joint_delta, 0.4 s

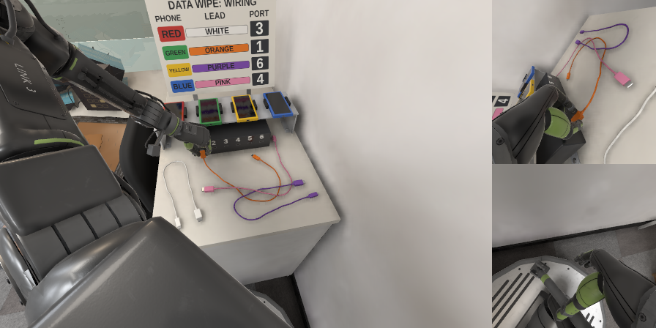R joints -17 3 -1 26 27 -1 65, 43 -219 411, 13 57 -81, 9 -82 -57, 96, tips 15 -12 123, 21 106 124, 4 106 125, -13 107 122, -28 104 102. L joints -24 122 -31 108 36 21 34, 370 449 928, 18 13 -98, -65 76 -2, 5, tips 16 -33 124, 15 -61 126, 7 -46 63, -10 -43 56, -22 -42 50. Torso joints 469. Base. Head 37 50. Camera 81 48 1433, 52 38 -77, 60 -80 0

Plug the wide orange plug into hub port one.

Rt500500500i500500500r500500500 L487496506483492517501495t502485495i502514496r500500500l500500501 B500500500
